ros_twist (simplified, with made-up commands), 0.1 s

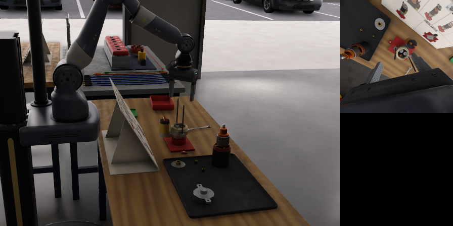R 512 -50 250, 0 0 -100, -76 65 0, 82. Base. Camera 40 -1538 783, 26 90 -36, 97 -26 4

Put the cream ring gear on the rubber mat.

twist: {linear: {x: 0.030, y: 0.112, z: -0.143}, angular: {x: -0.01, y: 0.06, z: 0.00}}
gripper: {position: 0.082}
cmd_vel: {linear: {x: 0.000, y: 0.000}, angular: {z: 0.00}}
